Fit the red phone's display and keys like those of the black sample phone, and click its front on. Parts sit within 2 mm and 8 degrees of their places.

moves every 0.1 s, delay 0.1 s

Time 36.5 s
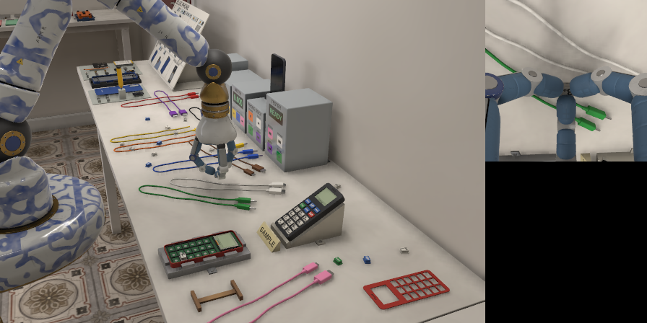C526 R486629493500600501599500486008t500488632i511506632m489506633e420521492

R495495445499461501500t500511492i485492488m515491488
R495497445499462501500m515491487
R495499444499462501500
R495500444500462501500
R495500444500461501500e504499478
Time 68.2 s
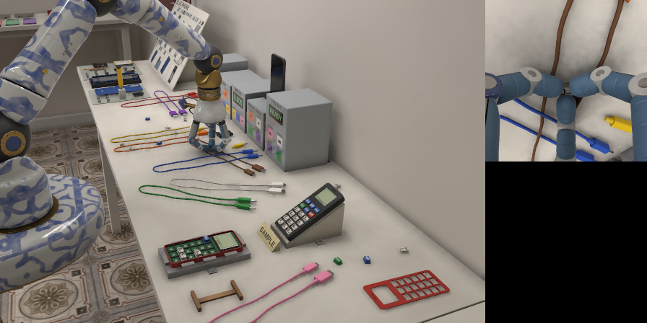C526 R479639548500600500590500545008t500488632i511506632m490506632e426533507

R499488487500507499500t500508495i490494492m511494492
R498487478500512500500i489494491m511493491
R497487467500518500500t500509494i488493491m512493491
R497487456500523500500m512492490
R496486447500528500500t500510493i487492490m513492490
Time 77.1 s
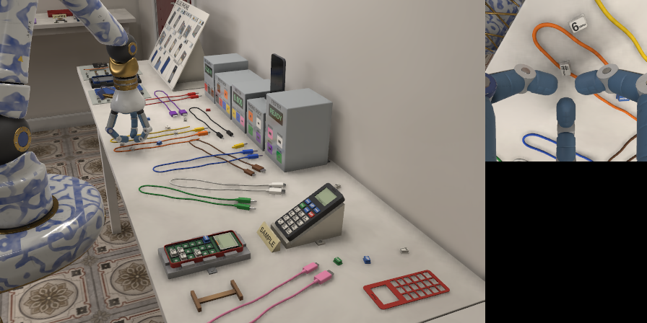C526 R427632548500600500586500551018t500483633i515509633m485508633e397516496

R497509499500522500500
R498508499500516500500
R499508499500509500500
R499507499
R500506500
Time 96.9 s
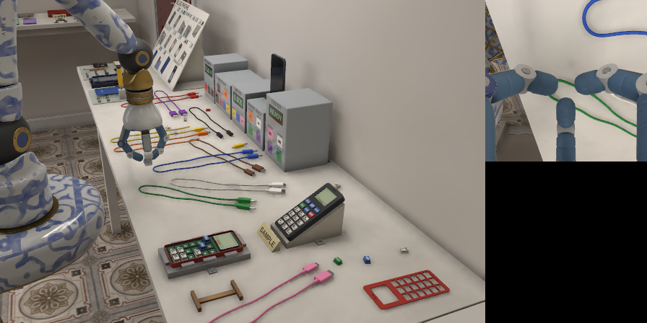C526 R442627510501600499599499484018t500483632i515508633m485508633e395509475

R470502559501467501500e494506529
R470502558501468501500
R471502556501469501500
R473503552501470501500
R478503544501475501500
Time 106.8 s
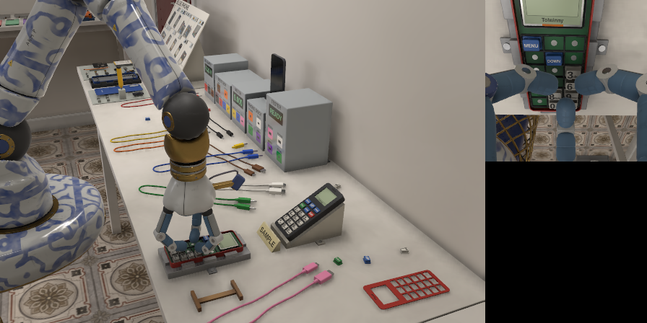C526 R478631430500600500490500401018t500483633i515509632m485508633e430521474

R499495547501481500500
R499495556501477500500
R499496561500475500500e477493515
R499497564500474500500
R498498564501474501500
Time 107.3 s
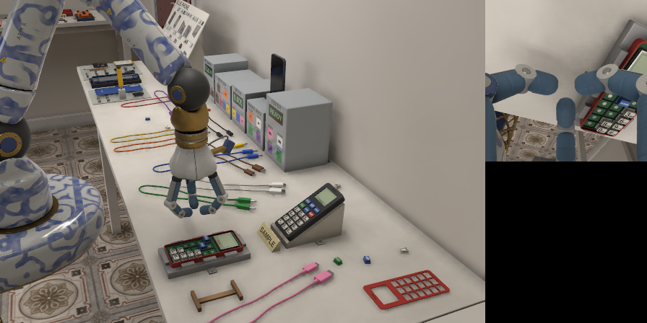C526 R477628453501600500523500403018t500483633i515509632m485508633e419516480

R498498564501474501500
R499498564501474500500
R499499564501474500500
R499499564501474500500
R498500563501475501500
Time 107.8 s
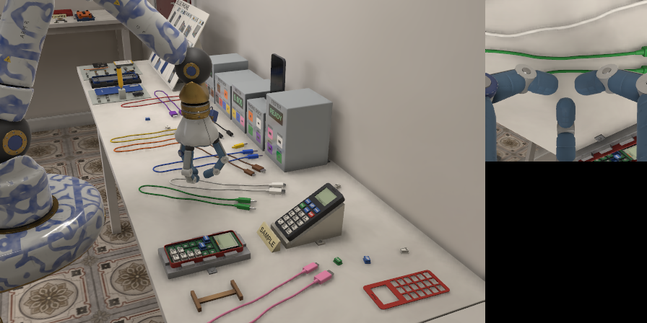C526 R476627490500600500568500427018t500483633i515509632m485508633e412515487

R498500564501474501500
R498501564501474500500
R499501563501474500500
R499501563501474500500e502515525
R499501563501475500500
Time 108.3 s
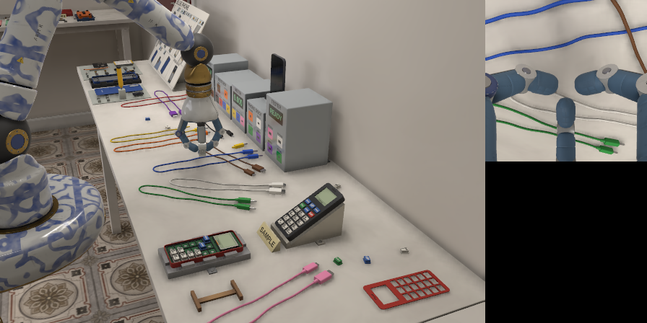C526 R475627523500600499594500466018t500483633i515509632m485508633e412520497

R498501564501474500500
R499501564501474500500
R499502563501474500500
R499503561501475500500
R499503557501477500500
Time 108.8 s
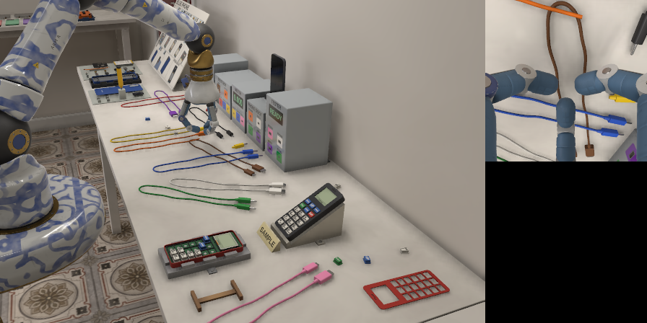C526 R474628556500600499599500512018t500483633i515509632m485508633e415530511

R500503548501480500500
R500503537501485500500
R500503525501490500500
R500503516501494500500
R501503508501496500500
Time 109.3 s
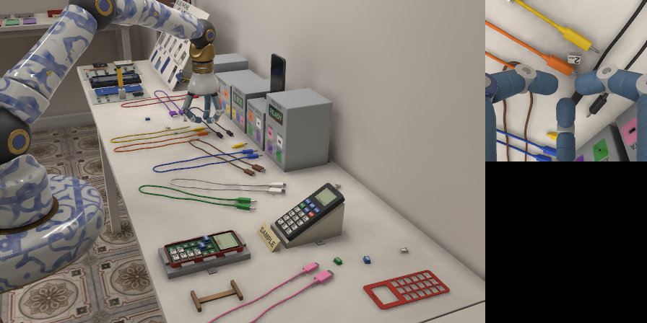C526 R473629577499600500592501540018t500483633i515509632m485508633e420543521

R501503504
R501503502
hold
hold
hold
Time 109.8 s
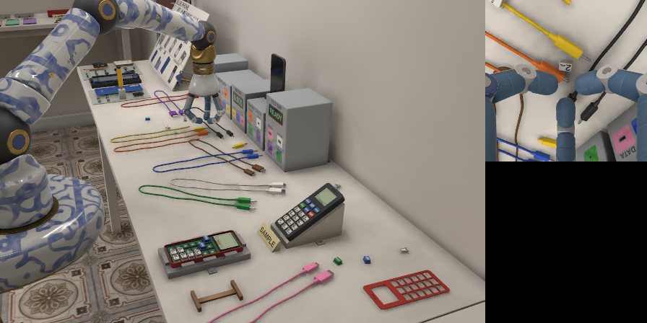C526 R474631579499600500591500542018t500483633i515509632m485508633e421545522

R500500497499500500500t500497500i502501500m498502500
R500500494498501500500t500491500i507504500m493504500
R500500491497501501500t500486501i512507500m488507500
R500500490497501501500t500485503i515509505m485509505
R500500490497502501500t500486509i516509512m484509512
R500499492497502501500t500484513i513508513m487508513
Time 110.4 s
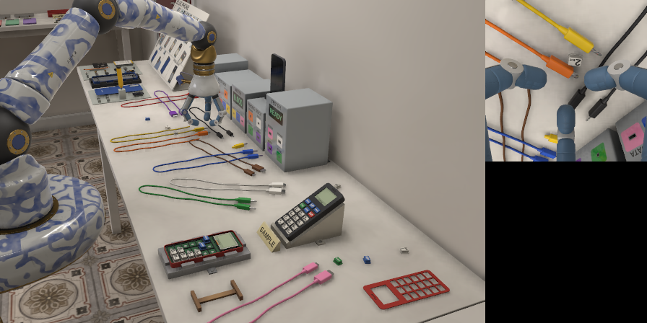C526 R474631575499600497591503541042t500470634i525514633m475514634e421545522

R500499493497501501500t500489510i509505509m491505509
R501500494497501501500
R500500495498501501500t500498501
R500500496498501501500
R500500496497501501500
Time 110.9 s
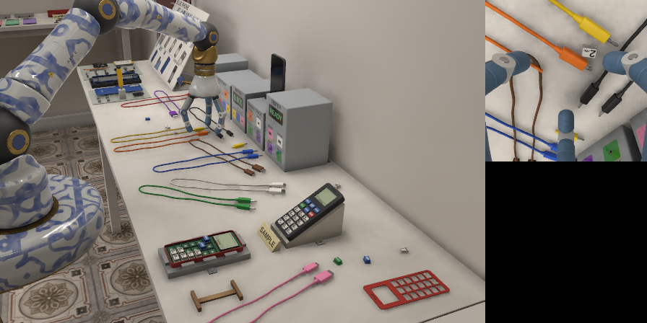C526 R474631572497600492592506539074t500455647i539523646m461522647e421545522

R500500497497500501500
R500500498498500501500
R500500498
R500500498
R499499498
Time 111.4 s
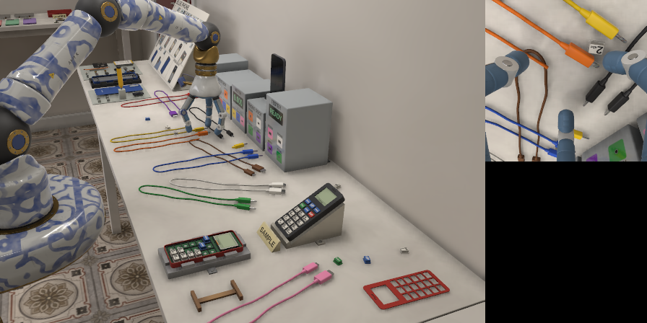C526 R474631570495599489592509538075t500455647i539523646m461522647e422546522

hold
R500500499
R500502499
R500504499
R500505500
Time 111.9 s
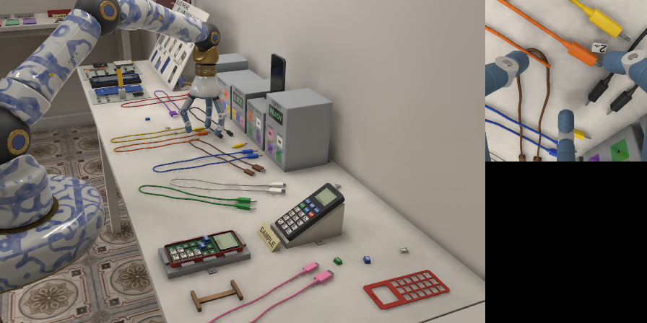C526 R474631569495599489592509538075t500455647i539523646m461522647e422546522

R500505500
R500504500
R500503500
R500502500
hold
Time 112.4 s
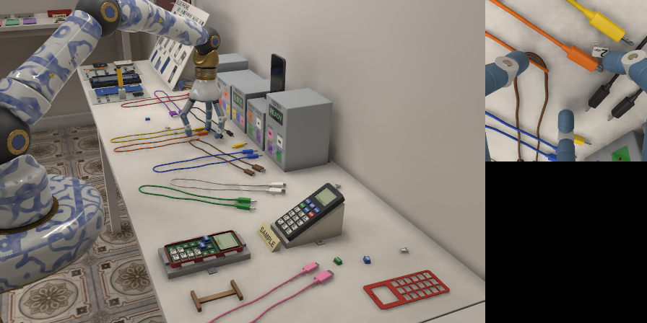C526 R474634570495599489592509538075t500455647i539523646m461522647e422547522

hold
hold
R498500499
R495500498
R491500496
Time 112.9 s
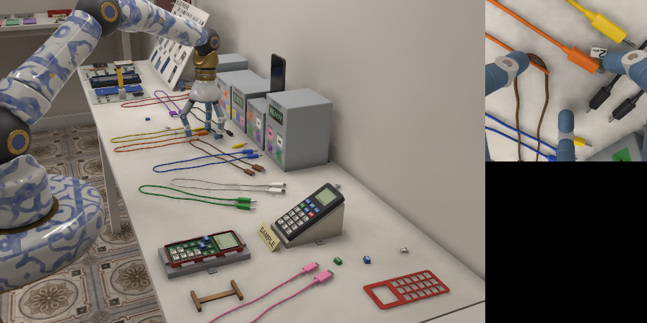C526 R473634569495599489592509538075t500455647i539523646m461522647e422547522

R488500495
R485499494
R483499494
R484499495
R486500495
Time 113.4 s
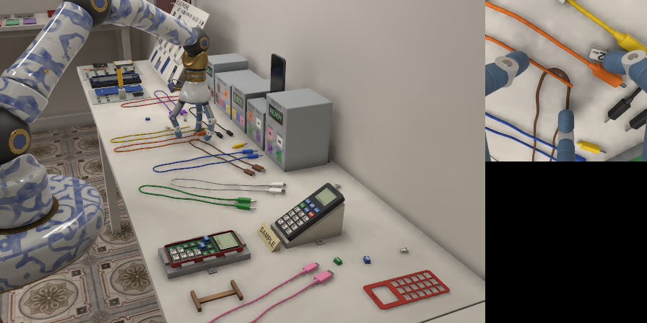C526 R466634567495599489592509538075t500455647i539523646m461522647e417541521

R489500496e490493499
R493499497
R497495499
R499492499
R500493500
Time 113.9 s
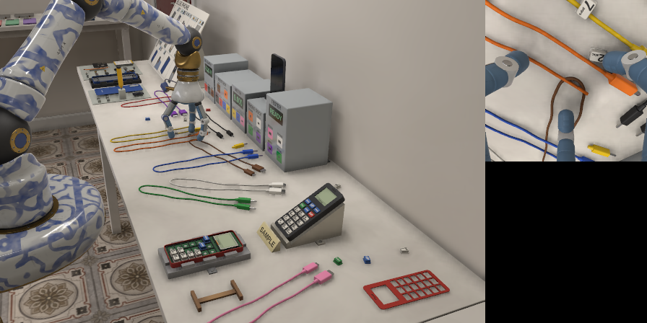C526 R462633565495599489592509538075t500455647i539523646m461522647e414538520

hold
hold
hold
R500497500501501499500t500503498i498499498m502499498
R500493500502501499500t500508493i493496492m507496492
R499490502503501499500t500511489i489493486m511494486
